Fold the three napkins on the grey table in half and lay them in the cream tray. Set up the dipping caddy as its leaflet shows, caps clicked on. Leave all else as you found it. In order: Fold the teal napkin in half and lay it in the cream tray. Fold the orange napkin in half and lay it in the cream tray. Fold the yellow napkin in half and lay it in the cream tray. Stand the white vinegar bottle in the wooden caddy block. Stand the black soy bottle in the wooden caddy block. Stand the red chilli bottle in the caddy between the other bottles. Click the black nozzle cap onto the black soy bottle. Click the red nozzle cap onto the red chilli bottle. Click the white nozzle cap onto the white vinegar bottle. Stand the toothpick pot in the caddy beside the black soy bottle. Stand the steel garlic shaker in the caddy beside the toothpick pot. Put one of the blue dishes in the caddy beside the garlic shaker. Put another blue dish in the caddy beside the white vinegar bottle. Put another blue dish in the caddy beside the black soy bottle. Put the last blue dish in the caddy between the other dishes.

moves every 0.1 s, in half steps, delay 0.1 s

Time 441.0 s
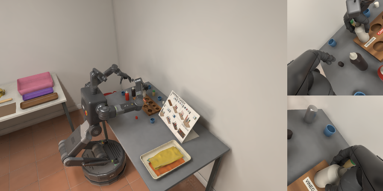C536 R492802684500600500558500582039t514519625i524572625m507573626r490543556l478542551e479772587 L440780702500600500406500465096t515510624i524396625m506396626r490460566l478461560e361778722

R499488496 Li500501500
R499478496i500501500m500501500
R499466496
R498456492t500497500i500504500m500504500
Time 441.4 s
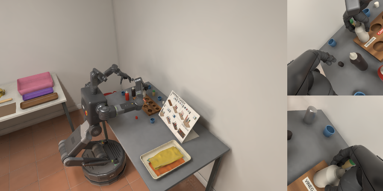C536 R492799684500600500558500582042t514517625i524574625m507575626r490543556l478542551e480770587 L440780702500600500406500465096t515509624i524398625m506397626r490460566l478461560e361778722

R501448485t500490500i500510500m500509500r500499502l500499501
R502440465500496500500t500489500i499512500m500510500r500498506l501498506
R501438440500492500500t501493500i499508500r500498504l501499504
R501452422500488500500r500497504l500499503
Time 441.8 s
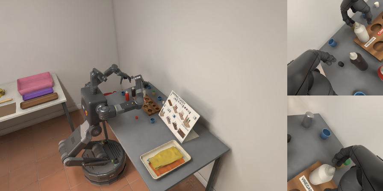C536 R493789680500600500556500583061t514508625i524585626m507584626r490541559l478540554e481766585 L440780702500600500406500465096t515509624i524397625m506397626r490460566l478461560e361778722

R498474415500486500500r500499505l501499503
R495492411498486500500e529508420
R492498408500484500500t500501500m499499500r500501504l501500504 Lt500499500i500501500m500501499
R489502404498484500500i500499500m499500500l500500502 L505498497
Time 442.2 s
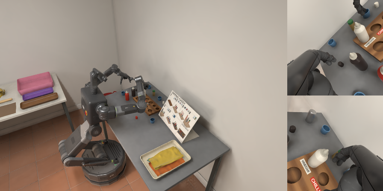C536 R492785664501600500549500587064t515507625i523586626m507586626r490540565l479539558e487766572 L440780702500600500406500466096t515509624i524397625m506397626r490460566l478461560e361778722

R486504401498482502500r500500501 L515498495500502500500t500497501i500503501m500502500
R484506399498482502500t500504500i500498500m500497499 L531500491t500496501
R484506399500480502500t500501500m500499500 L543504489500504500500t500491502i500505501m500504501r500500498l501499498
R480508400500480500500t500505500i500497500m500497499r500500499 L548508485t500496500i500504500m500505500r500500499l501500500
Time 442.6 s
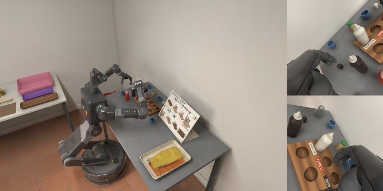C536 R489786643500600500537500593059t515510625i523585625m506584625r490540566l479539559e490771550 L445780701500600500406500467089t515504625i524401626m506400625r490460566l479461559e366779721

R480508400498480500500t500499500i501500500m500499500r499500500 L548514485500504500500t500498500i500501500m500503500l500500499
R477508403498480500500t499500500i501500500m500500499r499500500 L546518486t500503499i500499499r500500501l500500501
R478510409498482502500t500499500i500499500m500501500r500500501 L542524485502502498500t500498499i500503499m500505500
R477510415498482502500i500499500 L539530483502502498500
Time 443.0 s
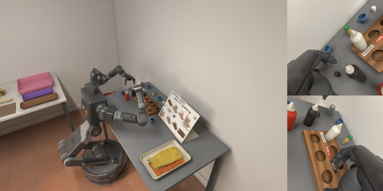C536 R485787627501600500526500597058t515510625i524584626m506583625r489540566l479539559e489773536 L454784698500600499405499469085t515503625i524403626m506403625r490460566l479461559e372780720

R476512419500482502500t500501500i500499500m500499501 L535540482i500505500m500505500
R475516426500484500500t500505500i500498500m500497500r500500499 L529556483t499495500i500506500m500505500
R476522429498484500500t500501500m500498500 L521568485t499494500i500506500m500505500
R475530434498484500500t500503500i500498500m500498500 L510566492m500504500
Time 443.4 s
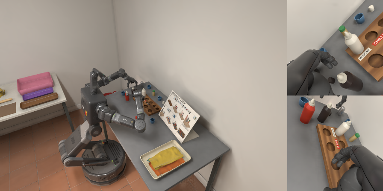C536 R481790612501600500515499599054t515512625i524582626m506582625r490540566l479539559e485775519 L460793695500600500405500470073t515498624i524410625m506410625r490460566l479461560e376784717

R476536436498484502500t500509499i499495500m500495500r500500498l500501498 L503554497t500496500i500502500
R477538444500486502500t500503500i500498500m500499500r500500501l501500500 L500536500t501491500i500506500m500505499r500500498l500500498
R479536451500488500500t500508499i500495499m500495499r500500498l500500499 L498524498t500498500i500502500m500501500r500500499l501500500
R482532463500492500500t500496500i500501500m500501500r500500501l500500501 Lt500501500i500499500r500500501
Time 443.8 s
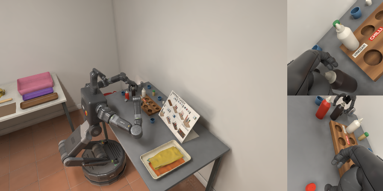C536 R476797600500600500505500600046t515518624i523578626m506579625r490540565l479539559e478776505 L461803695500600500405500469060t515490624i524416625m506415625r490460565l479461559e374790716

R485526470500494500500 Lr500500501l500500501
R489518480500494500500
R493510487
R495504495
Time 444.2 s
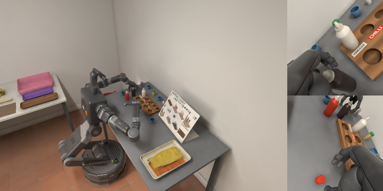C536 R474802595501600500501500600049t515515624i523579626m506579625r490540566l478539559e473776497 L461804694500600500405500469064t515493624i524414625m506414625r490460566l479461560e373791716

hold
L498498500
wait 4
R498498500
hold
hold
R498498500 L500498502t500498500i500501500m500501500
L501498504t500493500i500504500m500503500r500500499l500500499
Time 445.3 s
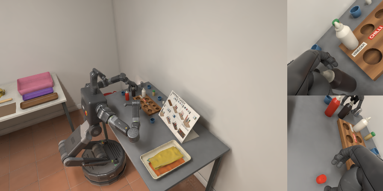C536 R474803595500600500500500600050t515514624i523579626m506579625r490540566l478539559e472776496 L461804695500600500405500469064t515492624i524414625m506414625r490460566l478461560e373791716

Lt500498500i500503500m500502500r500501500l501500500
Lt500494500i500507500m500507500r500500501
Lt500490500i500511500m500511500r500500501
Lt500489500i500512500m500512500
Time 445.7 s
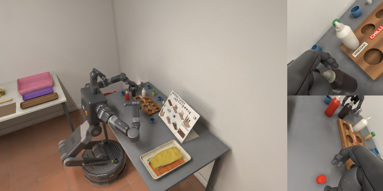C536 R474803595500600500500500600050t515514624i523579626m506579625r490540566l478539559e473776496 L462804695500600500405500469049t515485625i524422625m506421625r490460566l479461560e373791716

Lt500497500i500503500m500504500
Lt500493499i499502500m500503499r500500498l500500499
Lt501485497i499506499m500506498r500500497l500500497
Lt502480495i499509498m500509497r500500497
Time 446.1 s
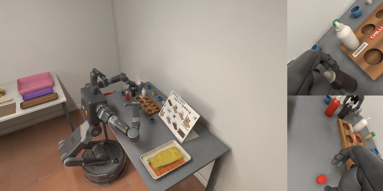C536 R474803595500600500500500600050t515514624i523579626m506579625r490540566l478539559e473776496 L462804695500600500405500469041t515481624i524425625m506425625r490460566l479461559e373791716

L498494500i499509498r500500497l501500497
L498488500t501479495i499512498m500512497r500500497
L500476498r500500497l501499498
L501468496r500500497l500500498
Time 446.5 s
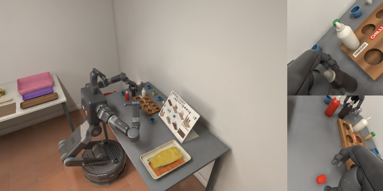C536 R474803595500600500500500600050t515514624i523579626m506579625r490540566l478539559e473776496 L462802695500600500405500469039t515480624i524426625m506426625r490460561l479461555e374790716

L505460485500502500500r500500497l500500498
L510456469500504500500
L522456442500508500500r500499498l500499498
L533462419500512500500
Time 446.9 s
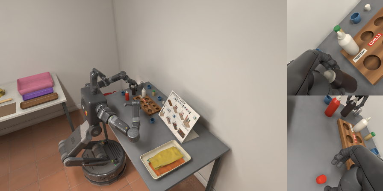C536 R473803595500600500500500600050t515514624i523579626m506579625r490540566l478539559e472776496 L463796691500600500404500471039t515480624i524426625m507426625r490460559l479460553e378788716

L542476413500512500500
L547488418500512500500r499499499l500499499e571488468
L554496427500510500500
L560496429500510500500
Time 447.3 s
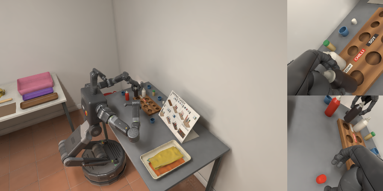C536 R474803595500600500500500600050t515514624i523579626m506579625r490540566l478539559e472776496 L473792674500600500402500480039t515480624i524426625m507426625r490459557l478459551e394785709

L565496432500510498500r500499499l500499499
L568496436500510498500
L570496444500508498500
L571496450500508500500
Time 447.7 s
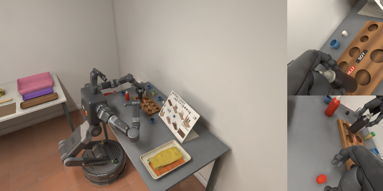C536 R474803595500600500500500600050t515514624i523579626m506579625r490540566l478539559e472776496 L486792661500600500401500486039t515480624i524426625m507426625r490458556l478458551e407783699

L582498462500508498500
L590498470500508498500
L586498479500506498500
L575500486
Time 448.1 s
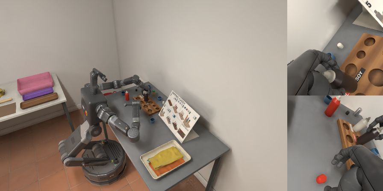C536 R474803595500600500500500600050t515514624i523579626m506579625r490540566l478539559e472776496 L501792654499600500400499490039t515480624i524426625m507426625r490458556l478458551e415780692

L554506492
L534512497
L516512500
L506510501
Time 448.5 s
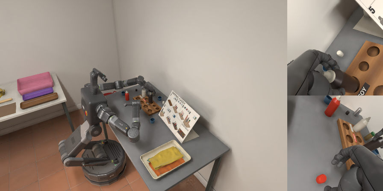C536 R474803595500600500500500600050t515514624i523579626m506579625r490540566l478539559e473776496 L511795652499600500400499491039t515480624i524426625m507426625r490458556l478458551e422777683

hold
hold
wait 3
L497496503
hold
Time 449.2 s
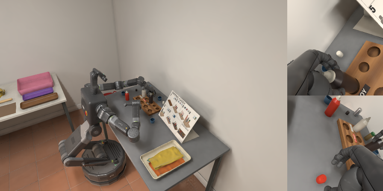C536 R474803595500600500500500600050t515514624i523579626m506579625r490540566l478539559e472776496 L512796652500600500400500491039t515480624i524426625m507426625r490458556l478458551e422778683

L497496503
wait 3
L498498498
L495500497
L495502497
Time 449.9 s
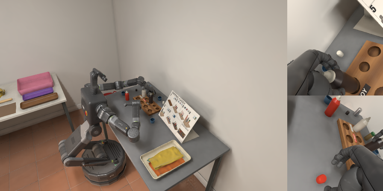C536 R474803595500600500500500600050t515514624i523579626m506579625r490540566l478539559e472776496 L512796653500600500400500491039t515480624i524426625m507426625r490458556l478458551e422778683

L496504499
L498506500
L498506500
L498506500
